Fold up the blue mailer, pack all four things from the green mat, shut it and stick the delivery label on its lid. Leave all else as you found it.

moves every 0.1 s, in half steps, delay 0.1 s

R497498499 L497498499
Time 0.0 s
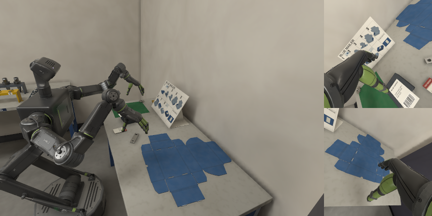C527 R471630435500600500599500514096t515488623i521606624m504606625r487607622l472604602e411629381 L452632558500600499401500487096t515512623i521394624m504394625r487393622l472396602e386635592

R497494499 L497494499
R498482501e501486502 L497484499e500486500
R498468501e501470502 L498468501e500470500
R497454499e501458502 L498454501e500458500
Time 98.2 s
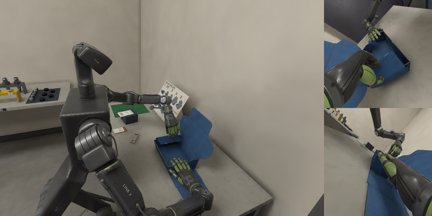C527 R532694414479578558464438570030t556604574i527644596m504654601r482645597l460623585e494652331 L519665476501600500464500593031t515476624i521430626m504431625r488429621l473428609e447632531

Rm500500501 L497498499
hold
hold
hold
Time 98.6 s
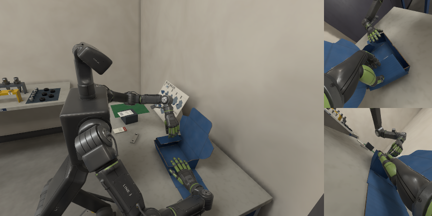C527 R532694414479578559464438570030t556604574i527644596m504654601r482645597l460623585e494652330 L519665475500600500464500593031t515476624i521430626m504431625r488429621l473428609e447632531

hold
Rm500499500 L499500498
Ri499499501
Ri499499502
hold
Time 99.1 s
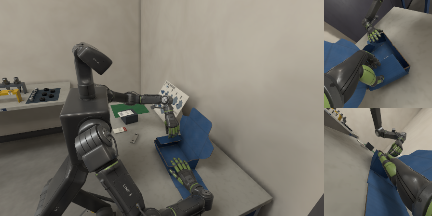C527 R532694414479578558464438570030t556604574i527644596m504653602r482645597l460623585e494652330 L519665475500600500464500593031t515476624i521430626m504431625r488429621l473428609e447632531

hold
Ri500499501
hold
Ri500499501 L494498492494498496500t500512500i500488500m500487501r500488500l500488500
Ri500498503 L483494475482496491500t500513500i500487500r500487500l500489500
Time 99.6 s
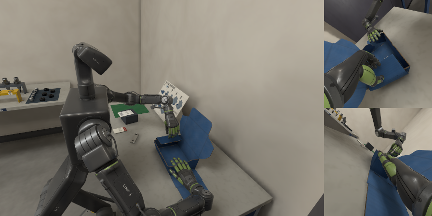C527 R532694414479578559464438570030t556604574i527645595m504653601r482645597l460623585e494652331 L519665475500600499464501593031t515477624i521430626m504430625r488429621l473427609e446633531

Ri499497504 L474492466474496488500
Ri499497503 L471492463471496487500l500496500
Ri499498503 L472494462471496487500
Ri500498502 L474494461471496487500
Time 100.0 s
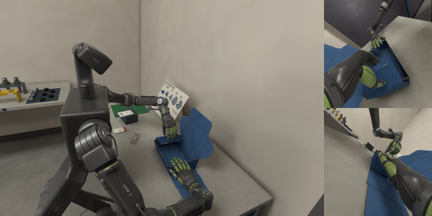C527 R532694414479578559464438570030t556604574i527644596m504653601r482645597l460623585e494652331 L514664467509598481462521590056t515489624i521417626m504418626r488417621l472415609e437638533

Ri500497503 L474494461471496487500
L474494461471496487500
L474496461471496487500
L472496462471496487500
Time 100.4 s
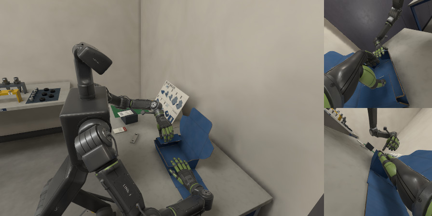C527 R532694414479578559464438570029t556604574i527643597m504653601r482645597l460623585e494652331 L509662458518590461462543582057t515489624i521417626m504418626r488417621l472415609e427644532

L474502461475496490500
L478516460483496493500
L486524467491498495500
L495520485
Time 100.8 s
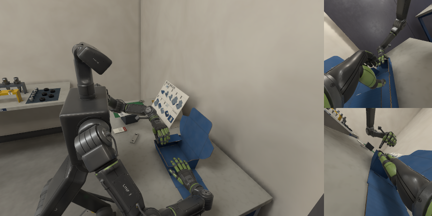C527 R532694414479578559464438570029t556604574i527643597m504653601r482645597l460623585e494652331 L505665449526582448463558573057t515489624i521417626m504418626r488417621l472415609e421650529

R499500503 L501516497
R495500509 L501514502
R494500514 L500510500
R492502515
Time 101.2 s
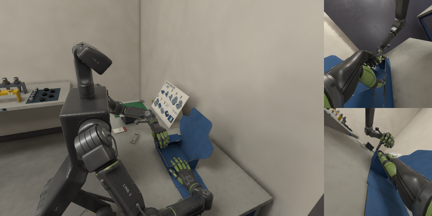C527 R532694415479578559464438570029t556604574i527643597m504653601r482645597l460623585e494653331 L505667449526581448463558573055t515488624i521417626m504418626r488417621l472415609e421651528

R497492513497500504500
R502474508494498510500 L500504500t499503501
R507462505491496518500i499499502 Lt499504501
R511464504486496525500i499501500
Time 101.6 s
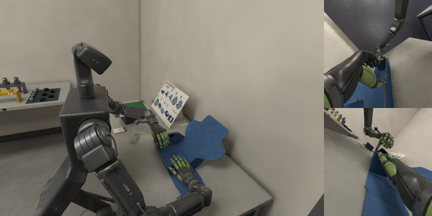C527 R532690417473579555467438572029t556604574i527642599m504653601r482645597l460623585e497651333 L505668449525582448463558573057t515490625i521417626m504418626r488417621l472415609e421652527

R512470501484494530500i500502498 Lt500500499
R513472500484494530500
R515474499484494530500
R515474499484494530500i500499500e536476536
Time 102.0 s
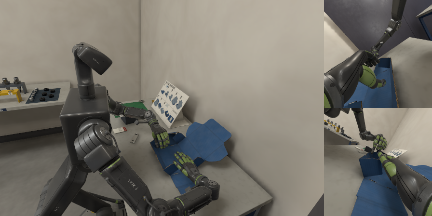C527 R534685417455577546477441577029t556604574i526642600m504653601r482645597l460623585e504647340 L505668449526581448463558573057t515490624i521417626m504418626r488417621l472415609e420652527

R515474499484494530500
R515474499486494529500i500499500
R514484497485494528500i501504495
R514498497487494524500
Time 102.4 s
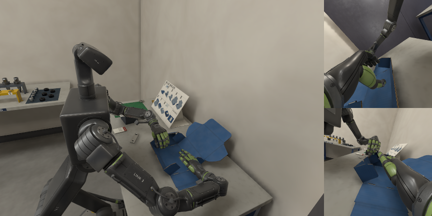C527 R537680417436569535486445583027t556604574i526638603m504653601r482645597l460623585e510643349 L505668449526581448463558573057t515490624i521417626m504418626r488417621l472415609e420652528

R509508500490496516500
R502512499
R499514498498500501500
R496516497l500499501
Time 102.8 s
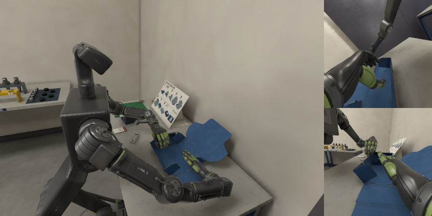C527 R538682416429564529489449585028t556604574i527640601m504653601r482645597l461624584e513642356 L505668449526581448463558573057t515490624i521417626m504418626r488417621l472415609e420652528

R497514499i500503496l499499502
R497510499l498499502
hold
Rl496498502
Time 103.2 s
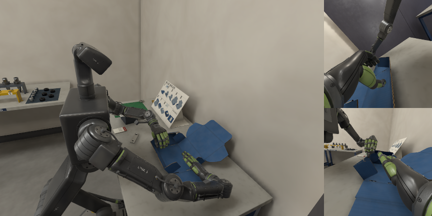C527 R538683416429564530489448585028t556604574i526640601m504653601r482645597l462625583e513642357 L505668449526581448463558573057t515490624i521417626m504418626r488417621l472415609e421652527

hold
Rl496498502
Rl496497502
R497492499496504504500l496497503 L508498498508502503500
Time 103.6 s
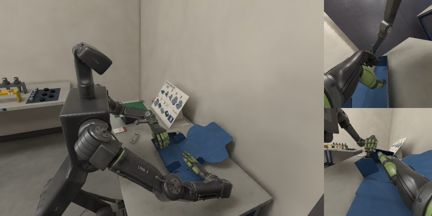C527 R538683416429564530489448585028t556604574i526640601m504653601r482645597l461625583e513642357 L505668449526581448463558573057t515490624i521417626m504418626r488417621l472415609e421652527

R497470499494508510500l496496504 L528498497521502510500e555478508
R501454502492512520500l498496504 L543496497529502513500
R507450510492516524500l501499501 L547494497531502514500
R511456517491518527500l503502499 L544498498532502515500
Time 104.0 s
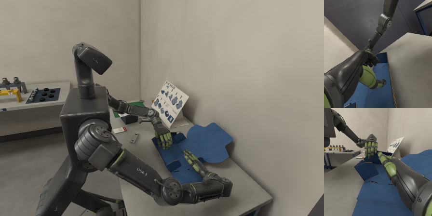C527 R539676417426559532499452588028t556604574i526640601m504653601r482645597l457620588e512642352 L511669449519590461461543581057t515490624i521417626m504418626r488417621l472415609e435647528

R513462522489520528500 L543504501532502515500
R518464527489520528500l502501499 L539512503531502514500
R518466527491520527500 L536518505531502514500
R517468530491520527500e504492500 L529528505529502513500
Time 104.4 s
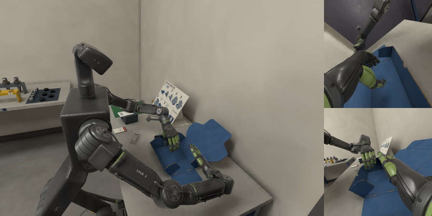C527 R543667423419544540524462589028t556604574i526640601m504653601r482645597l461621588e512642351 L521672450506599486459515590057t515490624i521417626m504418626r488417621l472415609e451642523

R517470530491520527500l500499501 L525540505525502510500
R520482526490518525500l499502497 L516554505517502507500
R522506522491516522500l499503496 L506566504
R519516515495512516500 L501562502
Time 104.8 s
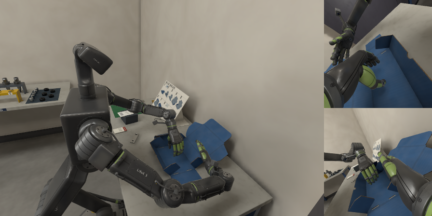C527 R547664428418533547540473588028t556604574i526640601m504653601r482645597l461620589e513641353 L525681452500600499459501591057t515490624i521417626m504418626r488417621l472415609e456642518

R506508508 L498544501
R499500503500502500500 L497528499
L497524499
L497518499
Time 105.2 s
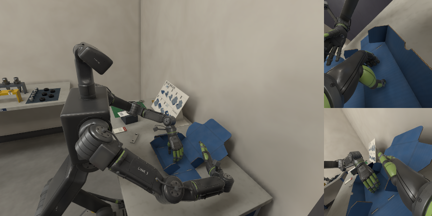C527 R549666430418529550545477586028t556604574i526640601m504653601r482645597l461621588e513641354 L526690451500600498459502591057t515490624i521417626m504418625r488417621l472415609e455645516

Lt500499501m500498500
hold
Lt500498501m500497500
hold
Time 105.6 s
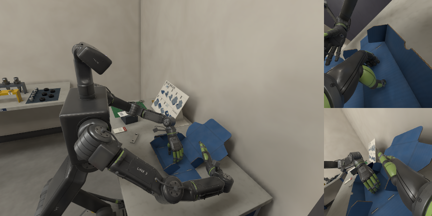C527 R549666430419529550545476586028t556604574i526640601m504653601r482645597l461621588e513641355 L526690451501600499459501591058t515491624i521417626m504417625r488417621l472415609e455645516

hold
R498496501 Lt500497500
L495516503
R498496501
Lm501499500
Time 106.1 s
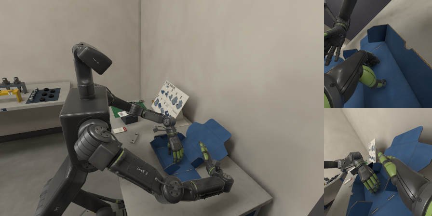C527 R549665430418529550544476586028t556604574i526640601m504653601r482645597l461621588e513641355 L526690451501600499459501591058t515490624i521417626m504416625r488417621l472415609e455645516

R500498500
Lt499497500
R498500501 Lt499496500m500500501
R492506497499500503500 Li499500499
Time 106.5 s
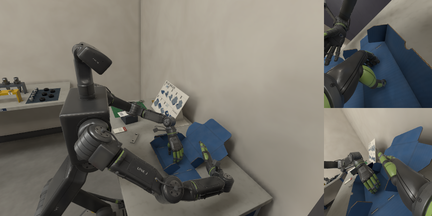C527 R549665430419529550545476586028t556604574i526640601m504653601r482645597l461621588e513641355 L526690451501600499459501591059t515490624i521417626m505416625r488417621l472415609e455645516

R488514495499502503500 Lm499501500
R489516492499502503500
R489516492 Li500500501
R482514491500496496500 Lt499495501
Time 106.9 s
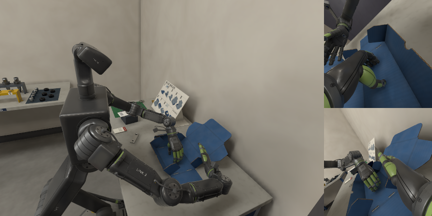C527 R547668429418528551546478586028t556604574i526640601m504653601r482645597l461621588e511643353 L526690451501600499459501591059t515490624i520417625m504416625r488417621l472415609e455645516

R476512487502492486500 Lm500501501
R472516485502490481500 Li501500500m500501501
R473518482502486481500l498501497 Lt500497500
R475520481504484480500l496501497 Lt500493500i500503500m500502500
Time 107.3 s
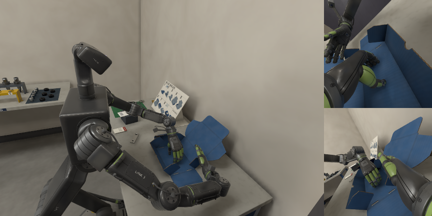C527 R543671426420536547538471588028t556604574i526640601m504653601r482645597l463623586e510644350 L526690451501600499459501591058t515490625i521417626m504417625r488417621l472415609e456645516

R475522481504482480500l496500498 Lt500488499i500506500m500503500
R475524481504482480500l495500498 Lt501484498i500507499m500504499
R475524481504482480500l495499498 Lt500486498
R478528482506480481500l494499498 Lt500489499i500502500m500502500
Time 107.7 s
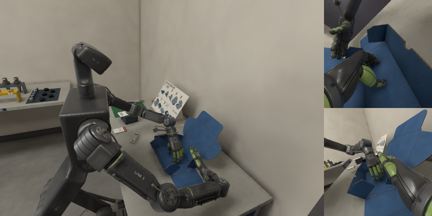C527 R539675422422548540521461590028t556604574i526640601m504653601r482645597l463624584e509645349 L526690452501600499459501591052t515488624i521422625m504419625r488417621l472415609e455645516

R480528483506480481500 Lt500494500i500498501m500499501
R482528482506482481500l496495503 Lt500496500
R482530482506482481500l496497503 Lt500498500i500496500m500497500
R484534486506482481500l497497504 Li500495500
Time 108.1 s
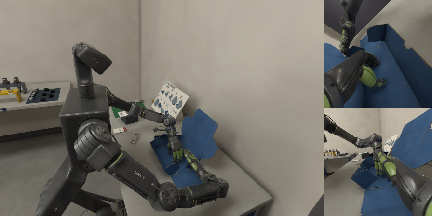C527 R536680418426559534502453588028t556604574i526641601m504653601r482645597l460624581e509645350 L526690452501600499459501591050t516488624i521424625m504421625r488417621l472415609e455645516

R488534488507484483500e504498513 Lt500499500
R491528491l497496505
R496522496l497495506 Lt500499500i500496500
hold
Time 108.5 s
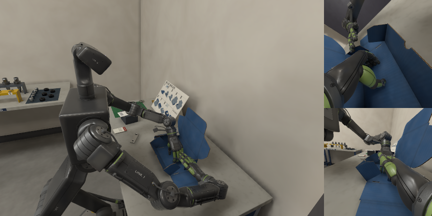C527 R534685416431565532489447584028t556604574i526641601m504653601r482645597l461626580e510645352 L526691452501600499459501591053t515488624i521422625m504418625r488417621l472415609e456645516

Rl495494507 L496514500
Rl494494507 Lt500499501
R499512498l493494507
Rl493493508
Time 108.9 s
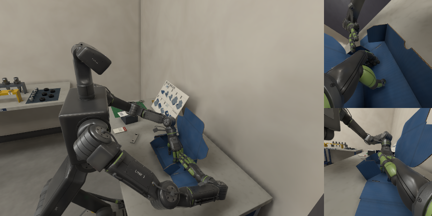C527 R534685416431565532488447584028t556604574i526641601m504653601r482645597l462625581e510645352 L526690451501600499459501591055t515489624i521419625m504418625r488417621l472415609e456645516

Rl492492508 Lt500499500
Rl492493507
Ri500499500l491492507
Ri500503496 L496508502
